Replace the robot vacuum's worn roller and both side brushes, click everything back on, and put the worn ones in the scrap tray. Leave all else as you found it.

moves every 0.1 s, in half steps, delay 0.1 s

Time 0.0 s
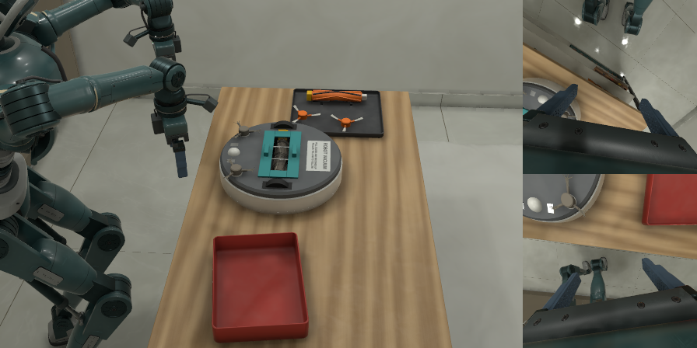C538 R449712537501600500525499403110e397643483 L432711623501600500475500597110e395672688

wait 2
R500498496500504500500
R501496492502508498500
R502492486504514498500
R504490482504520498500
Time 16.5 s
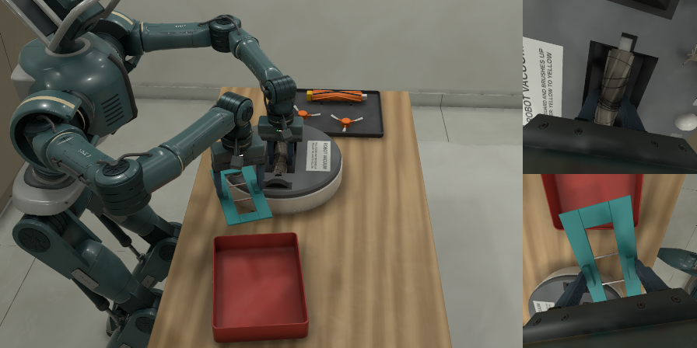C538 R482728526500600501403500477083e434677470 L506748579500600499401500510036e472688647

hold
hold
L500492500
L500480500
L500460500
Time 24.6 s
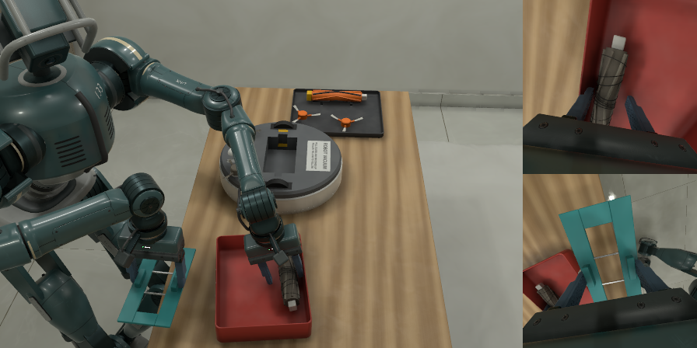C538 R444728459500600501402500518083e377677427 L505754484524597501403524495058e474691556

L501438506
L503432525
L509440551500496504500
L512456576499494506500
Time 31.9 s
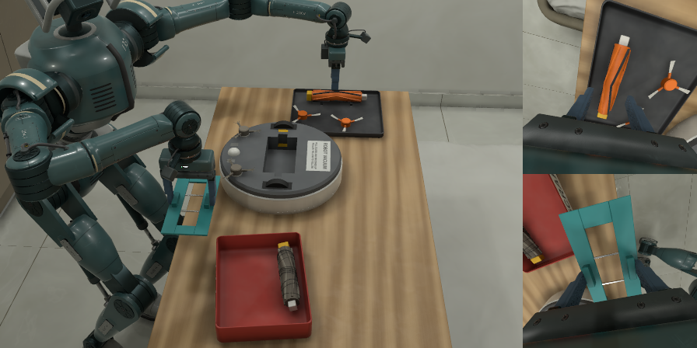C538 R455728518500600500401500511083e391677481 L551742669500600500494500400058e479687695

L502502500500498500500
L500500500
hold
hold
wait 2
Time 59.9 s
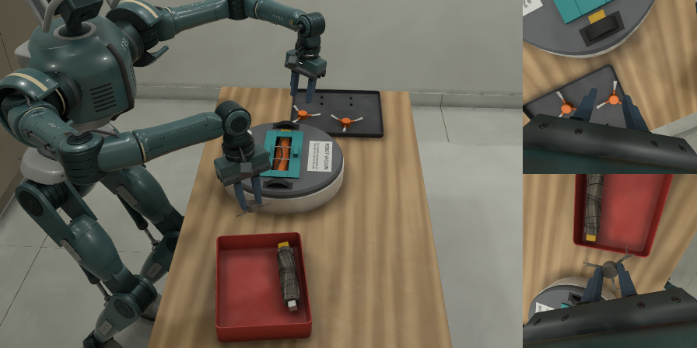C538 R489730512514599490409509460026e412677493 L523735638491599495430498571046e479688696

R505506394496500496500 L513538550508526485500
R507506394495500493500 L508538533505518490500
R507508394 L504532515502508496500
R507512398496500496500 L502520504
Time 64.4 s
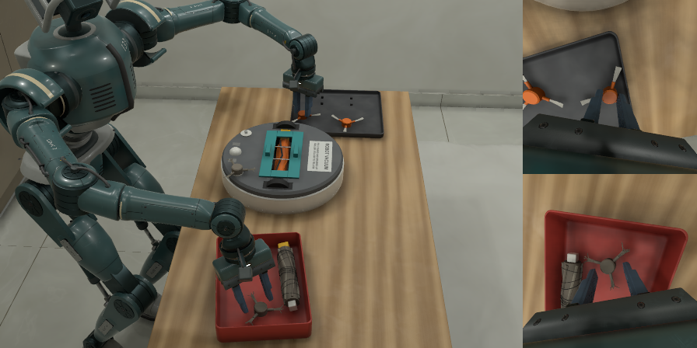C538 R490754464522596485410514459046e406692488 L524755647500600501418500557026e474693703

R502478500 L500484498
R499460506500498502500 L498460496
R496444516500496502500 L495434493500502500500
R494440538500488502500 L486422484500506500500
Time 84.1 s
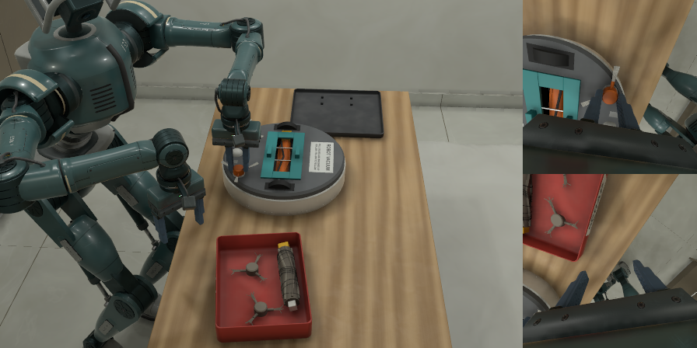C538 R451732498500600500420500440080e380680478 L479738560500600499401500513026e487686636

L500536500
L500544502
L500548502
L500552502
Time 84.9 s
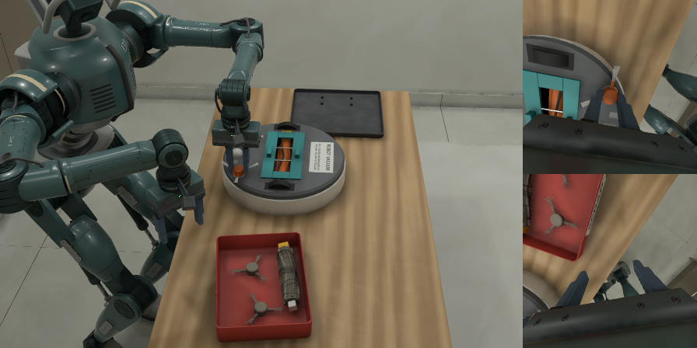C538 R451733498500600501420500440080e380681478 L479738560500600499401500513026e487686636

R500498500
L502504498500500500500
hold
L502500498
L504498498
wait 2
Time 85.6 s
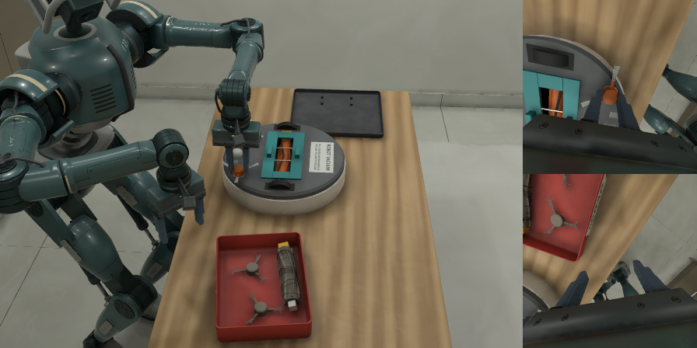C538 R451732498500600501420500440080e380681478 L479738560500600499401500513026e487686636

L504498498500500500540
L502498498500500500540
L502498498498500500540
L500498500498500500540
L500500500500500500535
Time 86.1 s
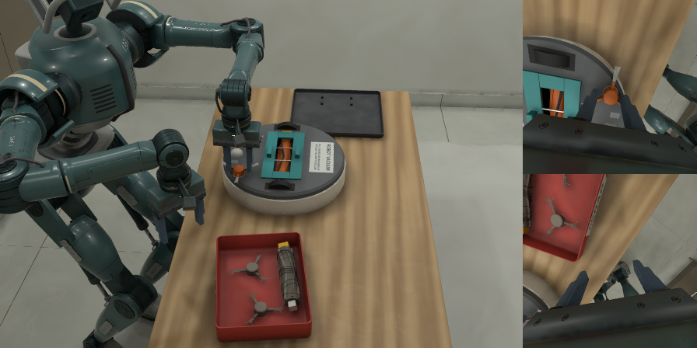C538 R451732498500600501420500440080e380681478 L479738560500600498401500513045e487686636

hold
hold
L500500500
hold
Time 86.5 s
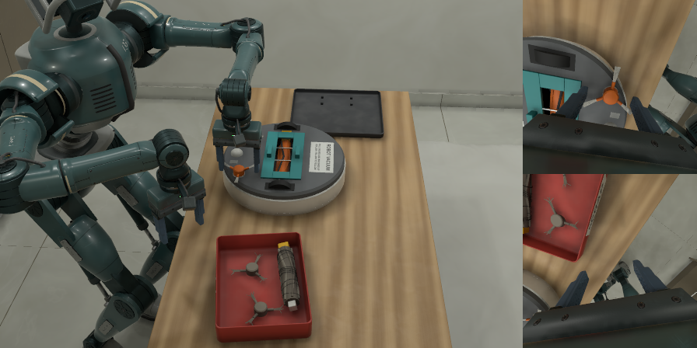C538 R451732498500600501420500440080e380681478 L479738560500600498401500513080e487686636

hold
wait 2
L500502502500500500460
L498504502500500500460
L498504502500500500460
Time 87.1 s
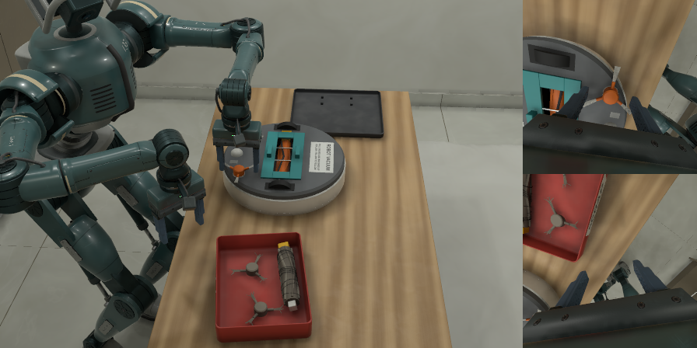C538 R451732498500600501420500440080e380681478 L479738560500600498401500513069e487686636

L498502500500500500460
L500500500500500500460
L502500502500500500460
L504500504500500500462
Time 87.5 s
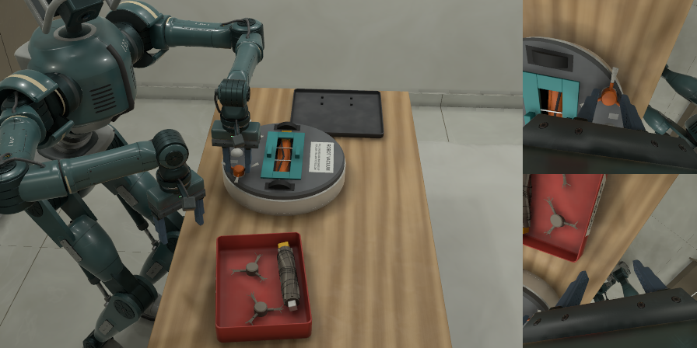C538 R451732498500600501420500440080e379681478 L479738560500600498401500513033e487686636

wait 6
L500498502
L500496502
L500494502
hold
hold
hold
L500492502502500500540
L500492502502500500540
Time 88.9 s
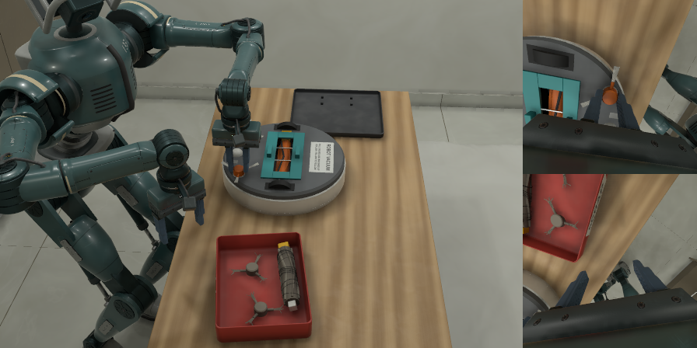C538 R451732498500600501420500440080e380681478 L479738560500600498401500513026e487686637

L500494500500500500540
L500500500500500500540
L500500500500500500534
L500500500
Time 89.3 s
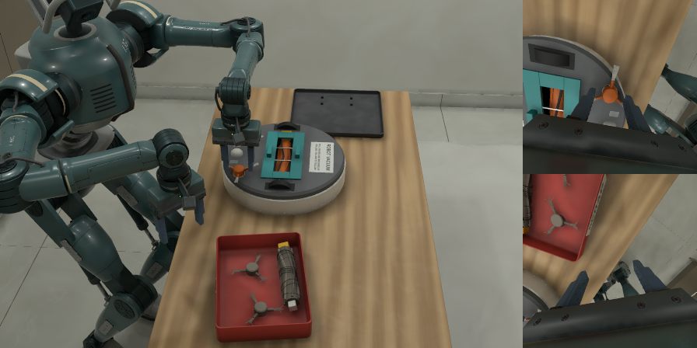C538 R451732498500600501420500440080e380680478 L479737560500600498401500513055e487686636

hold
hold
hold
hold
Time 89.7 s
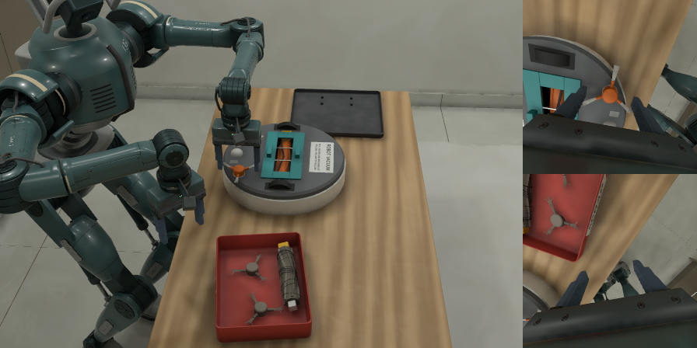C538 R451732498500600501420500440080e380681478 L479737560500600498401500513080e487686636

L500492500
L500478500
L497458506
L493434513
L487424531
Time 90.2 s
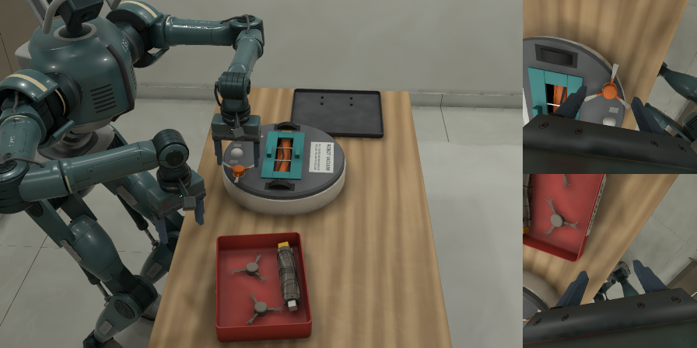C538 R451732498500600501420500440080e380681478 L479732561500600498401500513080e487683637

L476426552
L471436565
L468444571
L471458561
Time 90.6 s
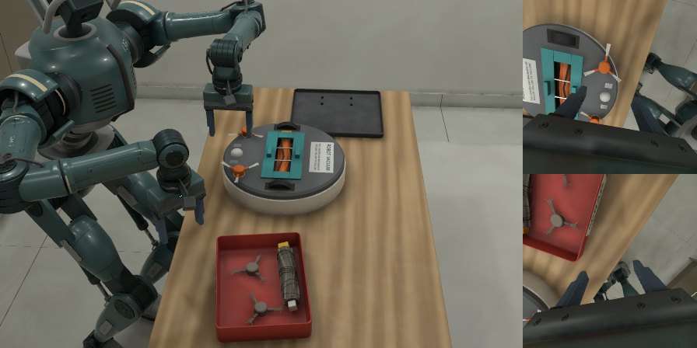C538 R451732498500600501420500440080e380681478 L474716571500600498401500513080e487676645

L479472544
L489484525
hold
hold
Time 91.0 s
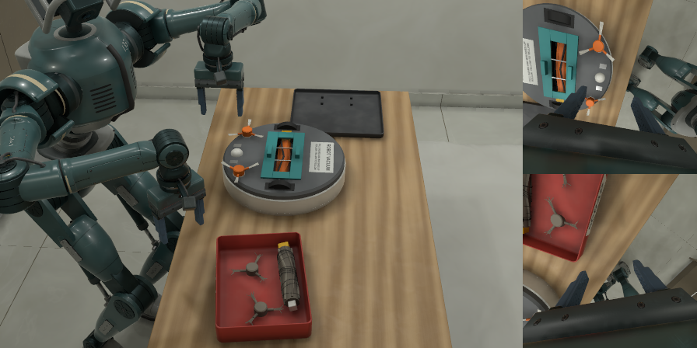C538 R451732498500600501420500440080e380681478 L470710581500600498401500513080e488673653

hold
hold
hold
hold
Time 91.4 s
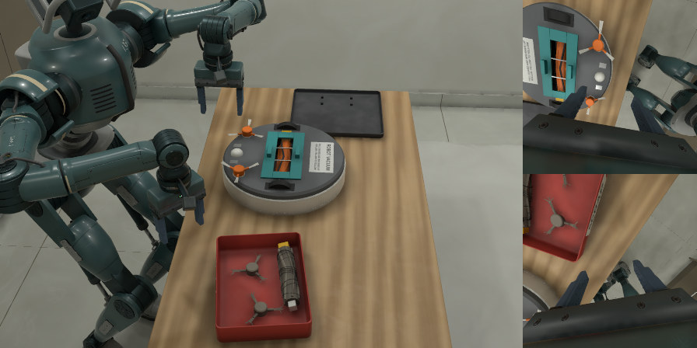C538 R451732498500600501420500440080e380681478 L469710581500600499401500513080e488673653

hold
hold
hold
hold
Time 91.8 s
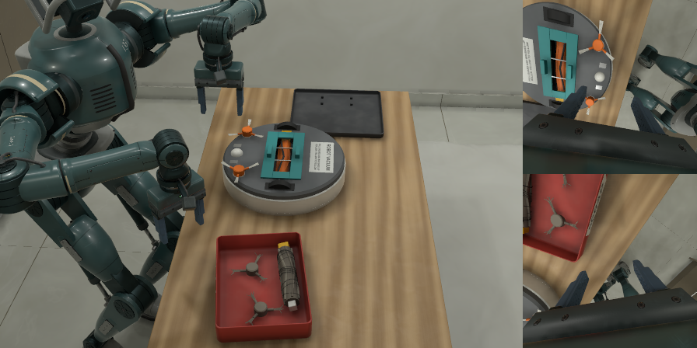C538 R451732498500600501420500440080e380681478 L469710581500600499401500513080e488673653

hold
hold
hold
hold
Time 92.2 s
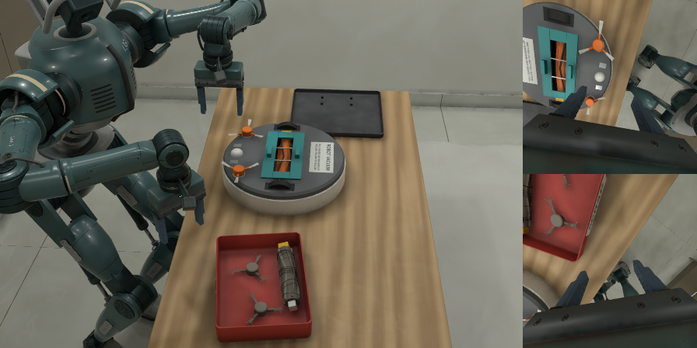C538 R451732498500600501420500440080e380681478 L469710581500600499401500513080e488673653

done
